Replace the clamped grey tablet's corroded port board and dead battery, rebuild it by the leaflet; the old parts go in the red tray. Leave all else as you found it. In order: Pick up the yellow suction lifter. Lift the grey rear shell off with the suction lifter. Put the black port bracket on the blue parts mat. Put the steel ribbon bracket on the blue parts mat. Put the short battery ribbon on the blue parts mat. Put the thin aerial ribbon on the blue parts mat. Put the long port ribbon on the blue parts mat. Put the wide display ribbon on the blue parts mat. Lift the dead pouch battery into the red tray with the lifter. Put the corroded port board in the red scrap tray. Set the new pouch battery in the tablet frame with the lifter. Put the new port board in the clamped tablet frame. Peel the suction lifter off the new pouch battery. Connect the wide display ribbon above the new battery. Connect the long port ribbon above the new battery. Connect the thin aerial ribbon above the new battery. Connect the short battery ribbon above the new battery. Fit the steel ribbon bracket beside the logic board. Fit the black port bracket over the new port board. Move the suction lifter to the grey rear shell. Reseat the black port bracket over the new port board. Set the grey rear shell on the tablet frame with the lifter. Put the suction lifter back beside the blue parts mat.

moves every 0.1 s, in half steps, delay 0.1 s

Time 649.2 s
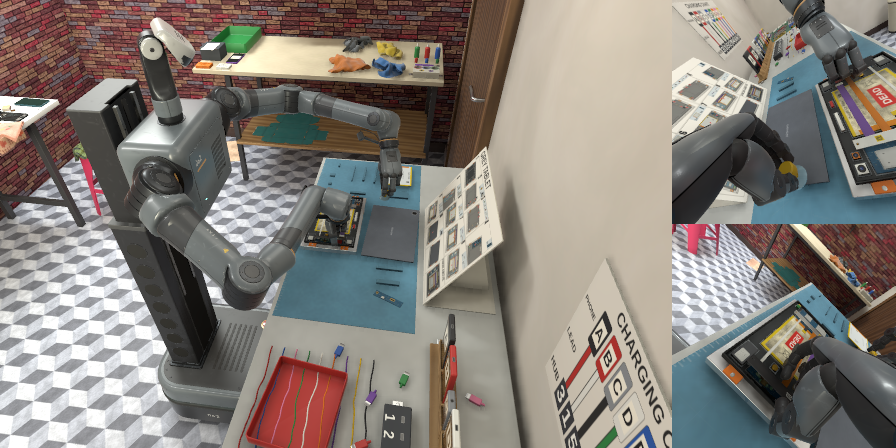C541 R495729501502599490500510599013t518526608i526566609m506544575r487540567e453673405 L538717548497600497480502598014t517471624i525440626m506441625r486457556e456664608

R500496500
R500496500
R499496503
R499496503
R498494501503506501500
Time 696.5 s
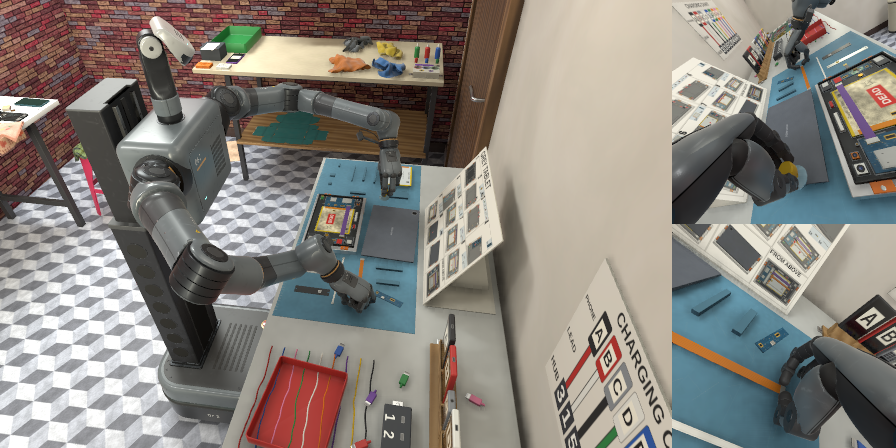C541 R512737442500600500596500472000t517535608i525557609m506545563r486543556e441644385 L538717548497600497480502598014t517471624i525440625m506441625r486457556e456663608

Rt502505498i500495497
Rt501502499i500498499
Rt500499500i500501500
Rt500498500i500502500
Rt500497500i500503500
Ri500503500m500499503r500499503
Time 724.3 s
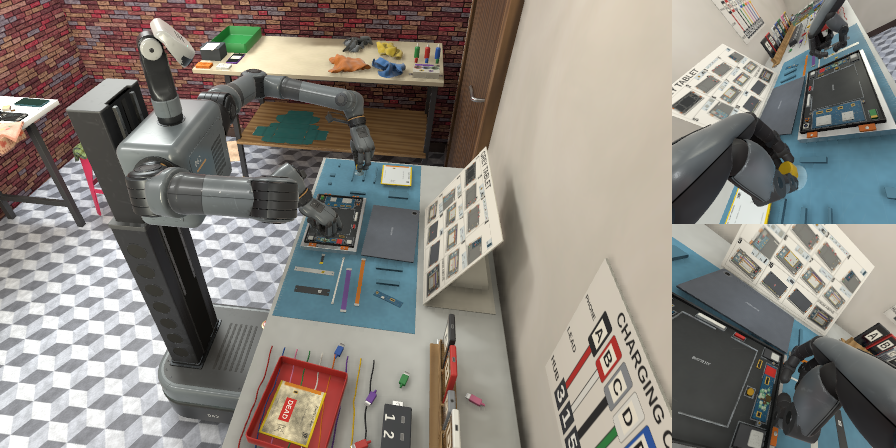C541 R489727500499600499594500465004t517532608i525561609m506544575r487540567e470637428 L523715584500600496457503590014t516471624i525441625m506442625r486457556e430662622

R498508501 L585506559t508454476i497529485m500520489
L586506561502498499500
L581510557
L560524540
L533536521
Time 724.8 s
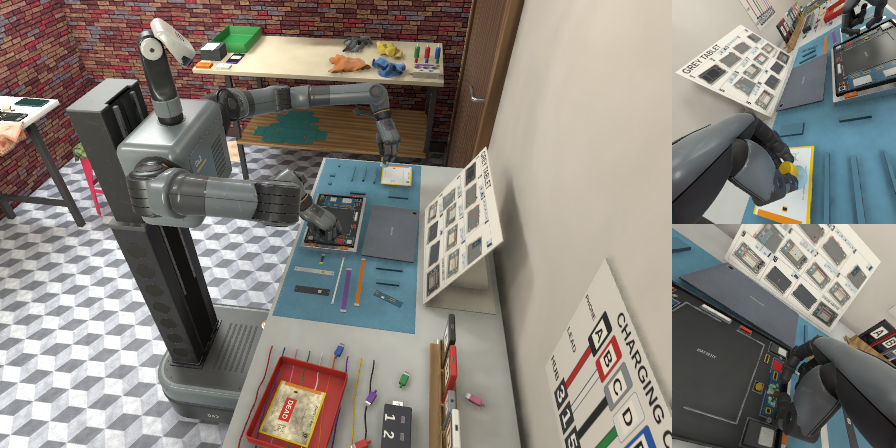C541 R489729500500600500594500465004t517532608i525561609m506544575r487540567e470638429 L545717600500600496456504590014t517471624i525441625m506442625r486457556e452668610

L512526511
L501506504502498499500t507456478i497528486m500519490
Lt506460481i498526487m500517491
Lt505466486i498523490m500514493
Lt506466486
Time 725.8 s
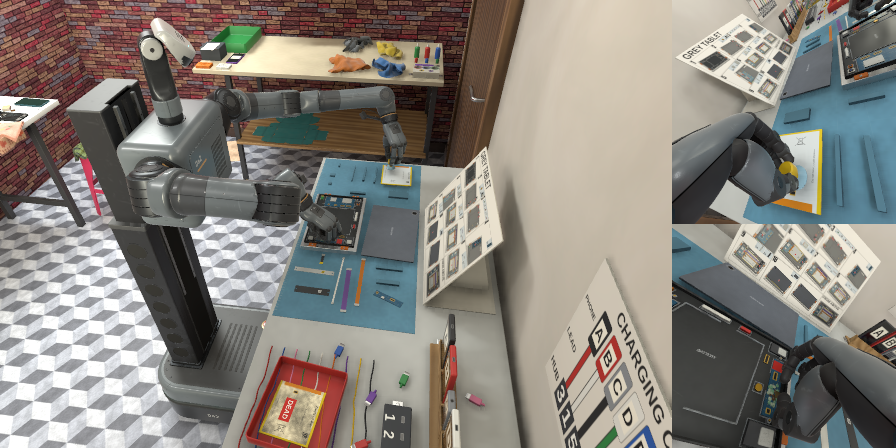C541 R489729500500600500594500465004t517532608i525561609m506544575r487540567e470638428 L548722602500600497455503589014t517471624i525441625m506442625r486457556e454668608

R500506500e502494506 L499506498
R499514498e502500506 L499514498499498498500
R500514500 L497518499
R500512500 L499516498
R500508500 L500510500
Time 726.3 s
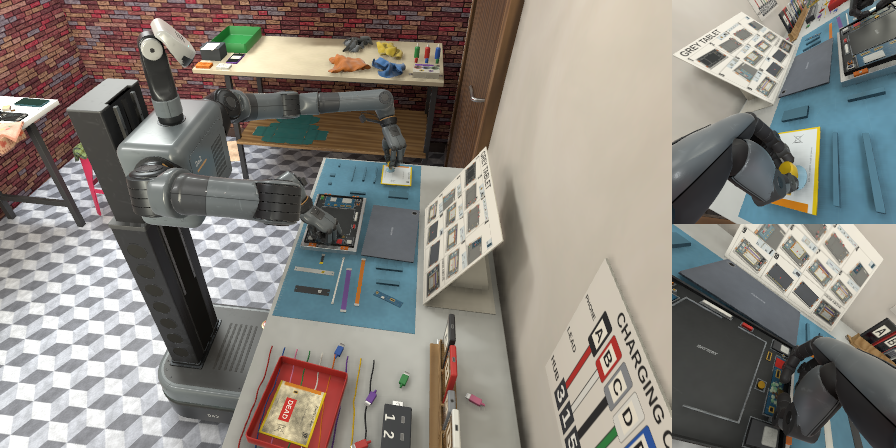C541 R489732500500600500594500465004t517532608i525561609m506544575r487540567e470639430 L548725601501600496454504589014t517471624i525441625m506442625r486457556e454670608

R499506498 L500508500
Lt505464484i498524489m500515492
Lt506459481i498526487m500517491
Rt500499500 Lt507456477i497528485m500519489
Lt508454476i497529485m500520489
Rt500504500i500497500 Lt508454475
Rt500505500i500495500
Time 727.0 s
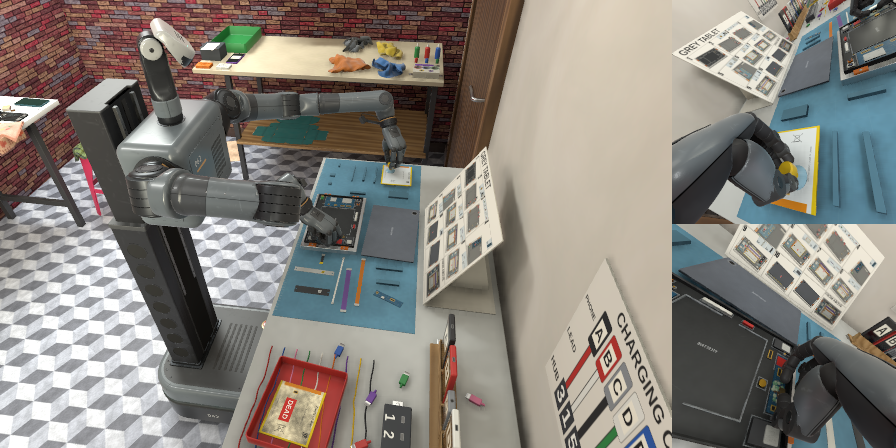C541 R489732500500600500594500465004t517532607i525561609m506544575r487540567e470639430 L548726601501600496454504589013t517471624i525441625m506442624r486457556e454670607

R501502502
Rt500501500i500495500
Rt500498500i500495500
Ri499495500
Rt500500499i500499499
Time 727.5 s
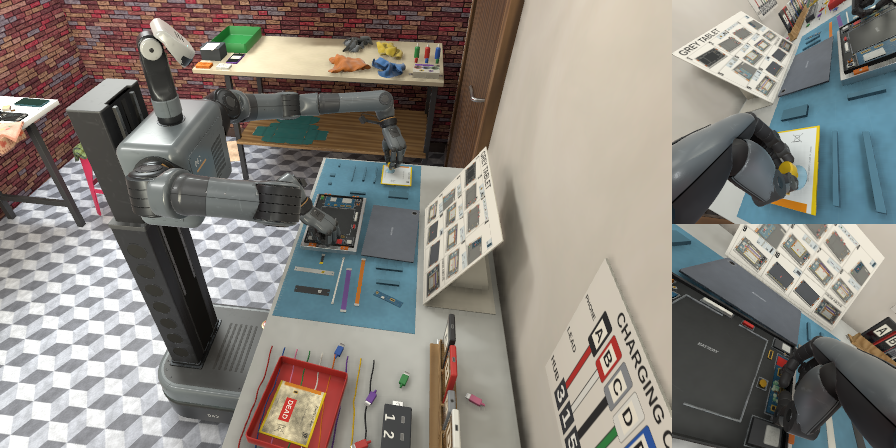C541 R489732500500600500594500465000t517534607i525554609m506544575r487540567e470639430 L548726601501600496454504589013t517471623i525441625m506442624r486457556e454670607

Rt501504498i500499498m500500498r500500498
Rt501507497i500497497m500500497r500500497
hold
Ri500495497m500500497r500500497
Rm500500497r500500497
Rm500500497
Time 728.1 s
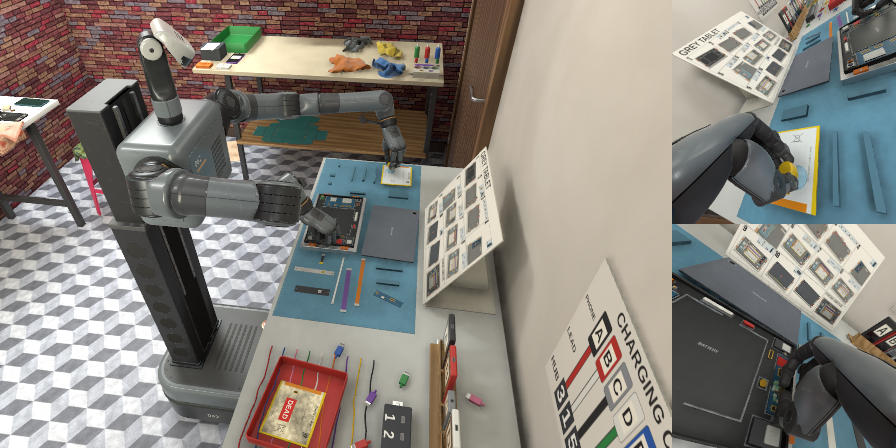C541 R489733500500600500594500465000t517535607i525554608m506544571r487540563e470639430 L548726601501600496454504589013t517471623i525441625m506442624r486457556e454670607

Rm500500497r500500497
hold
Rm500500497r500500497
hold
Rm500500497r500501498
R500498500 L500502500
R500494500 L500496500
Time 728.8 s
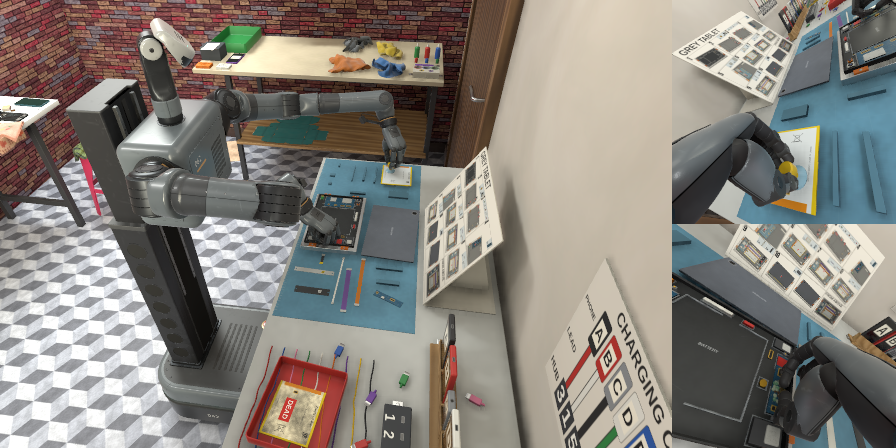C541 R489733500500600500594500465000t517535607i525554609m506544565r487541558e470639430 L548726601501600496454504589013t517471623i525441625m506442624r486457556e454670607

R501490502t501506498m500501498r500501499 L500494500
R501484497 L498490501t507459481i498526488m500517491
R498466487 L497482499t505466486i498523490m500514493
R498452472 L498476497
R495464438e477464441 L490464488i498523490
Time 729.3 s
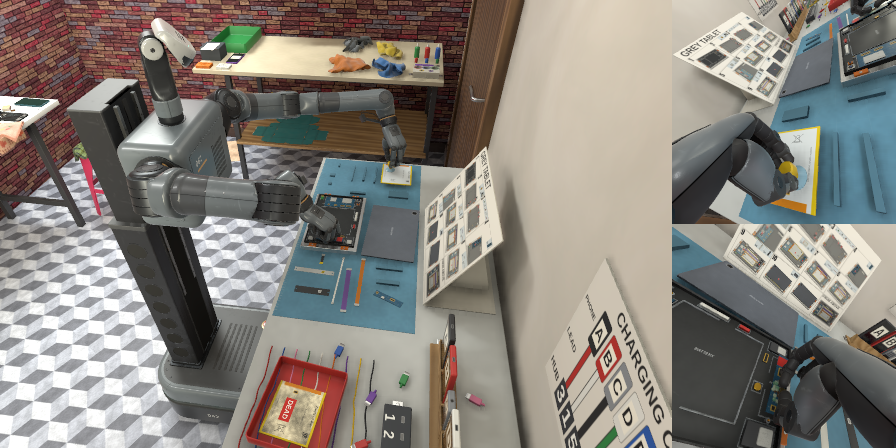C541 R489727498500600500594500465000t517535607i525554609m506545563r487542557e469635425 L548723601501600496454504589014t517471624i525441625m506442625r486457556e453669608

R493488406500502500500e466470419 L477456472
R491500393500504500500e456478412 L459468448501500502500e449486539
R491500393e447482413 L440488427
R494498393500502500500e438482417 L433500420t506464484i498524489m500515492
R494500401500504500500e433484417 L435500423t507459481i498526488m500517491
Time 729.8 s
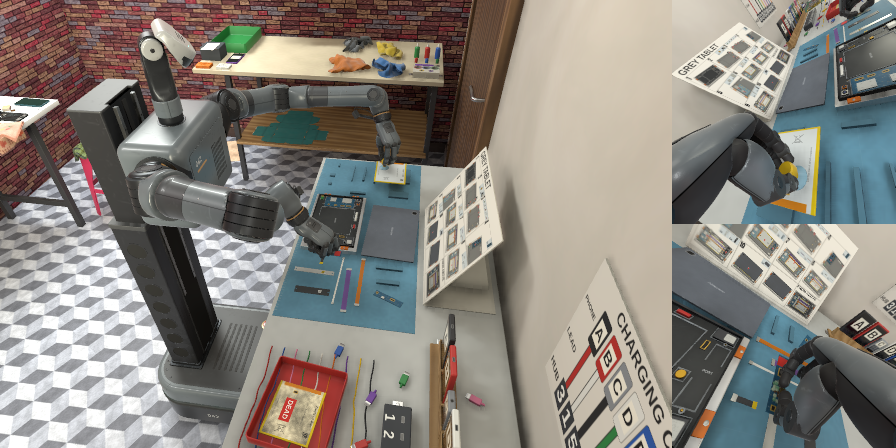C541 R488724475500600500593500464000t517535607i525554609m506545563r487542557e459629406 L539716591500600497454502589014t517471624i525441625m506442625r486457556e443666616

R496502421e443490439 L448500439499500503500t507456477i497528485m500519489
R496502443e456492459 L464500457t508454476i497529485m500520489
R498500453498502501500e464488471 L472500466500502500500
R500500460e481456496 L475500469t507459481i498526488m500517491
R497500449e489412527 L466498460t506466486i498522490m500514493
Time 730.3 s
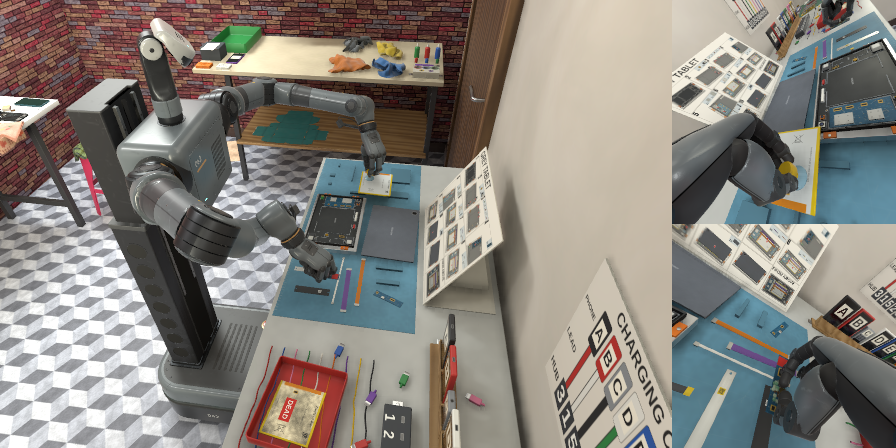C541 R486724453499600500592501461000t517535607i525554609m506545563r487542557e444622391 L526716574499600498455501589013t516471624i525441625m506442625r486457556e432662622

R496498421500502500500e455436494 L451498441501500502500
R495498398500504500500e406502435 L437500427
R491502388500504500500e380540416 L430498417t506461482i498525488m500516491
R490502387e370546430 L432496415t507457479i498527487m500518490
R490500391500504500500e371540451 L435498420501502502500t507454475i497529485m500520489
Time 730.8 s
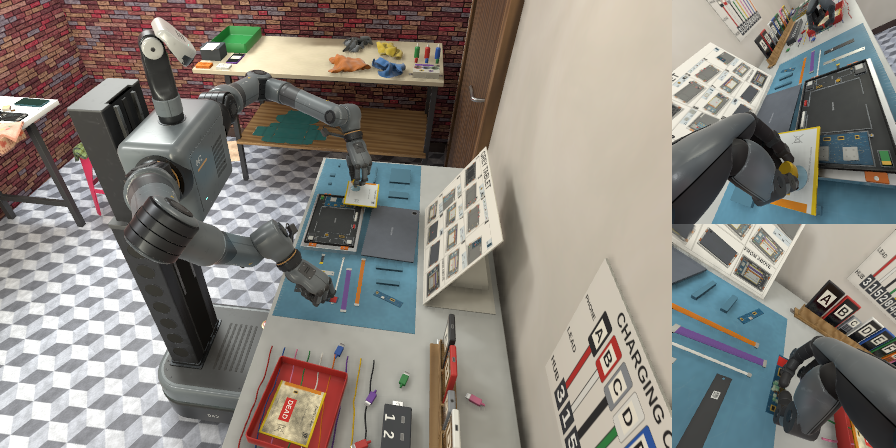C541 R485724429499600500591501459000t517535607i525554609m506545563r487542557e419621378 L510716556499600499455500589014t517471624i525441625m506442625r486457556e426657624

R493498395e383532472 L438500424
R495500395499504498500e399522485 L437500427
R494500393e418516496 L440502432501500502500
R493500395500502500500 L457510447
R496506407500504500500 L475514466t508456477
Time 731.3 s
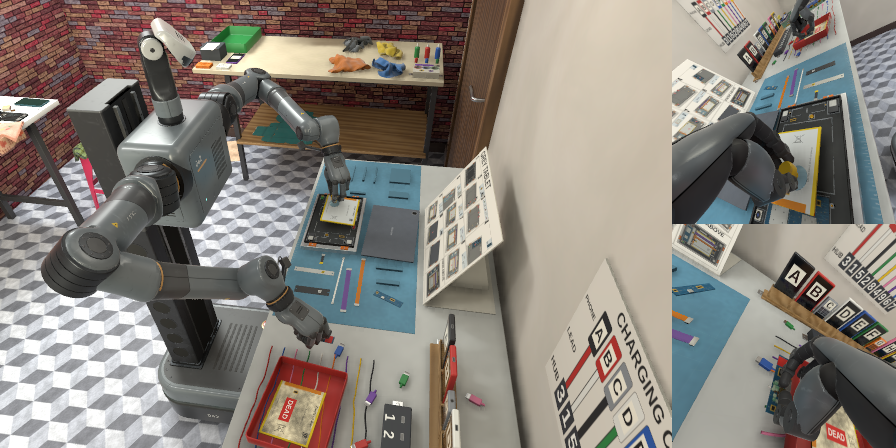C541 R483724400500600500590500457000t517535607i525554609m506545563r487542557e392626374 L494717536497600501455498589013t516471623i525441625m506441625r486457556e427659624

R498520439 L488510486t507459480i498526487m500518490
R498526468 Lt507463484i498524489m500516492
R499516488 Lt506466486i498523490m500514493
hold
hold
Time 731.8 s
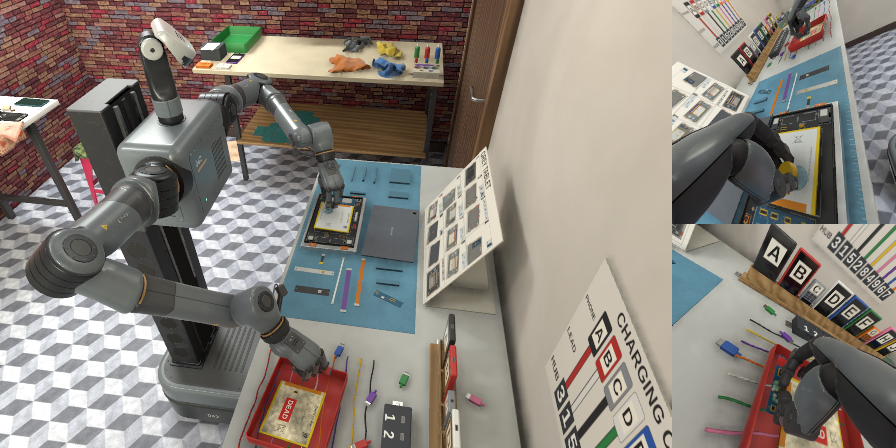C541 R483728388500600500590500456000t517535607i525554609m506545563r487542557e392626374 L491719533497600500455499589014t517471624i525441625m506442625r486457556e427661623

hold
R500500500
R498506497
R490520492498502501500
R486532490
R491534494
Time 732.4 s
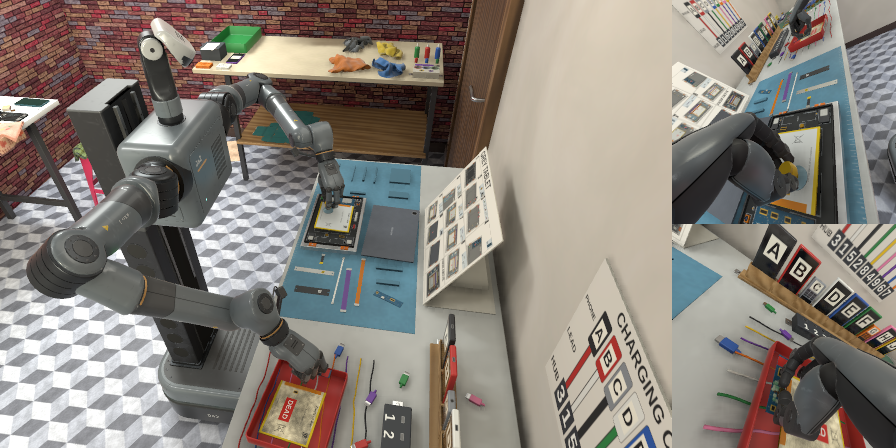C541 R482730387500600500589500455000t517535607i525554609m506545563r487542557e392627374 L491719533497600500455499589014t517471624i525441625m506442625r486457556e427661623

R495532496
R500520500
R500510500e503508498
Re496508498
hold
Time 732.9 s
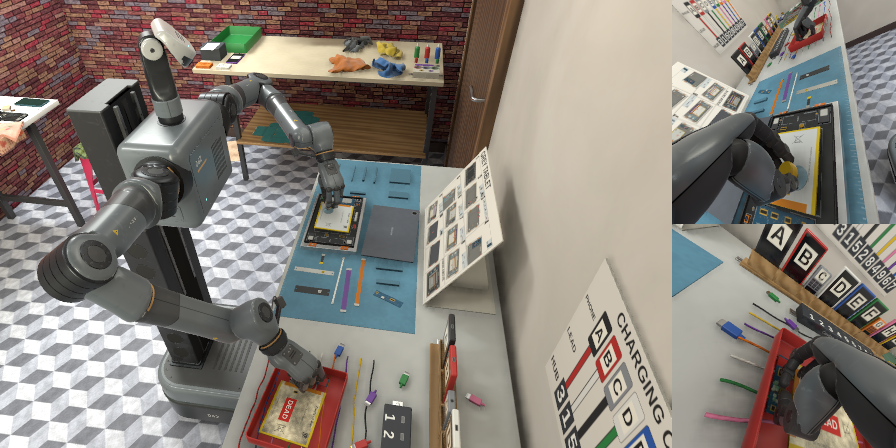C541 R481737386499600500589500455000t517535607i525555609m506545563r487542557e396629373 L492719533497600500455499589014t517471624i525441625m506442625r486457556e427661623

hold
hold
Rt501504498i500497498
R500500500t500501500i500499500
Rt500499500i500501500
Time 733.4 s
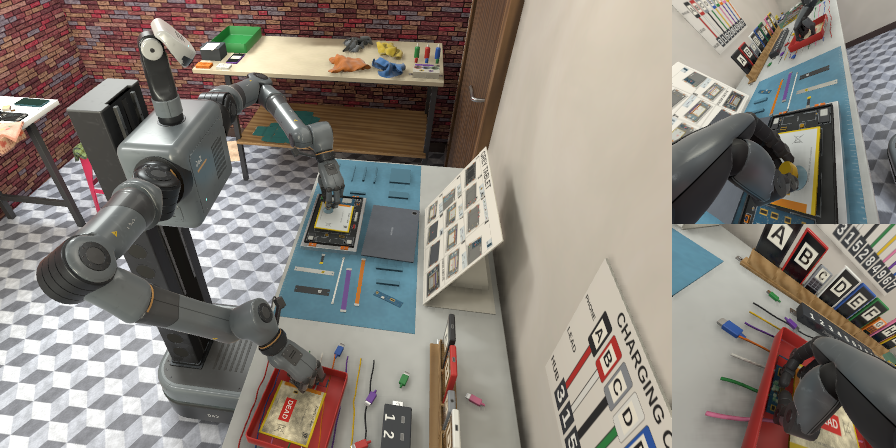C541 R481737386499600500589500455000t517535607i525555609m506545563r487542557e396629373 L492719533497600500455499589014t517471624i525441625m506442625r486457556e427661623

Rt500498500i500502500
Rt500497500i500503500
Rt500497500i500505500m500499504r500499504
Rm500500506r500499505
Ri500503500m500499505
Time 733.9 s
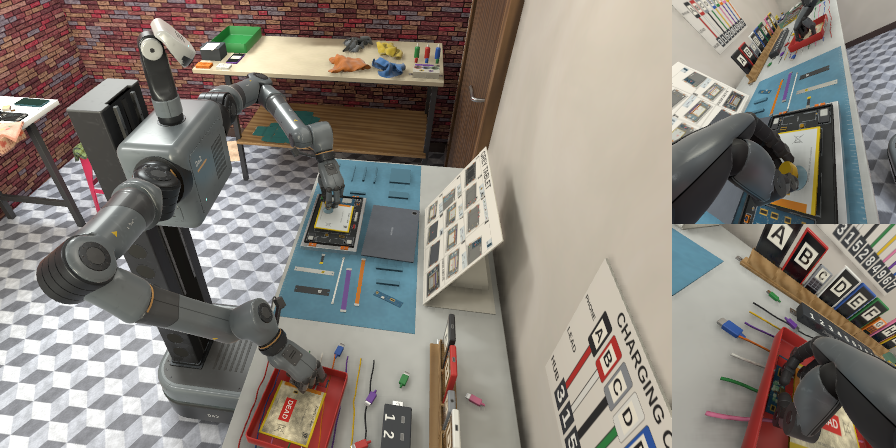C541 R481737386499600500589500455003t517532607i525559609m506544566r487541560e396629373 L491719533497600500455499589014t517471624i525441625m506442625r486457556e427661623

Rm500500504r500499503
Ri500501500m500499504r500499504
R500488500m500500505 L500500500499500498500
R500462500m500500504r500500503 L499506503496500498500
R504442507500502500500m500500503r500500502 L499510503495500496500
